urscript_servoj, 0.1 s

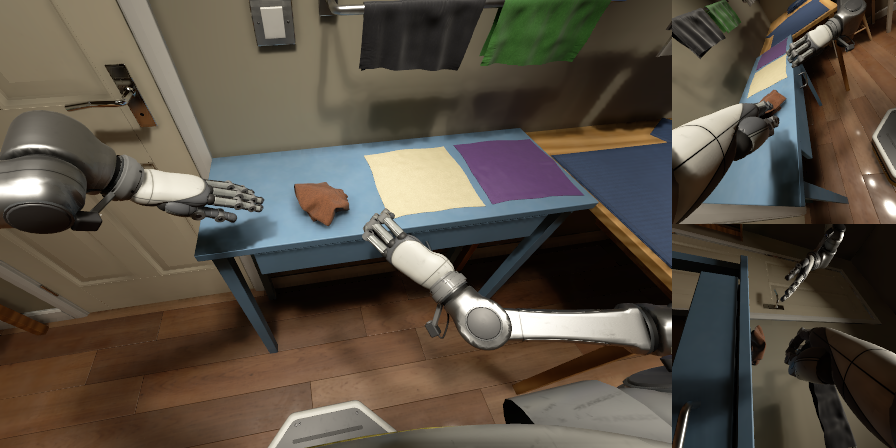R joints 13 67 -67 130 -76 -52 66, 472 -196 864, 95 -11 -30, 26 81 53, 0, tips 28 92 109, 25 101 118, 5 91 120, -14 85 115. L joints 80 81 -85 140 82 -40 11, 487 170 916, -1 3 -100, -37 93 3, 39, tips 30 -105 101, 29 -155 105, 5 -166 110, -19 -156 105. Torso joints 633. Base. Head -10 50. Camera 129 -13 1328, 63 -11 -77, -17 -99 0
servoj([0.2343, 1.1715, -1.1723, 2.2759, -1.3339, -0.9037, 1.1441]) # right
rq_move(255) # right
set_thumb([0.028, 0.092, 0.109]) # right
set_index([0.025, 0.101, 0.118]) # right
set_middle([0.005, 0.091, 0.120]) # right
set_ring([-0.014, 0.085, 0.115]) # right
servoj([1.4043, 1.4067, -1.4818, 2.4409, 1.4302, -0.6906, 0.1963]) # left
rq_move(158) # left
set_thumb([0.030, -0.105, 0.101]) # left
set_index([0.029, -0.155, 0.105]) # left
set_middle([0.005, -0.166, 0.110]) # left
set_ring([-0.019, -0.156, 0.105]) # left
set_torso([0.633])
set_base([0.000, 0.000, 0.0000])
set_head([-0.1730, 0.8728])

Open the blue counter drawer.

servoj([0.1978, 1.1546, -1.2191, 2.2760, -1.2759, -1.0473, 1.4065]) # right
set_thumb([0.028, 0.094, 0.108]) # right
set_index([0.025, 0.090, 0.116]) # right
set_ring([-0.014, 0.085, 0.114]) # right
servoj([1.4053, 1.4070, -1.4814, 2.4409, 1.4320, -0.6914, 0.1958]) # left
set_middle([0.005, -0.165, 0.111]) # left
set_ring([-0.019, -0.157, 0.105]) # left
set_head([-0.1760, 0.8728])
